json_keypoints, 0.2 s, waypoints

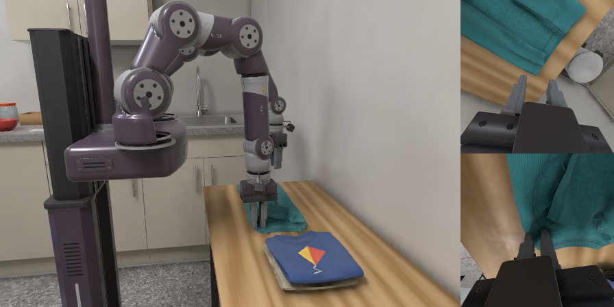R 341 -89 16, 1 0 -100, 100 0 1, 14. L 476 241 92, 0 0 -100, -33 94 0, 36. Base. Camera 149 -914 421, 13 96 -23, 99 -14 -1
{"right": {"points": [339.4, -88.4, 136.3, 323.5, -88.8, 16.1, 357.8, -88.8, 16.5]}, "left": {"points": [476.2, 241.8, 212.1, 466.5, 267.9, 92.0, 485.3, 214.6, 92.3]}, "base": [0.0, 0.0, 0.000]}

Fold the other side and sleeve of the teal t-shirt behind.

{"right": {"points": [340.3, -88.9, 138.6, 307.8, -89.1, 18.6, 373.0, -89.1, 18.6]}, "left": {"points": [476.4, 241.8, 212.2, 466.6, 267.9, 92.1, 485.5, 214.6, 92.3]}, "base": [0.1, 0.0, 0.000]}
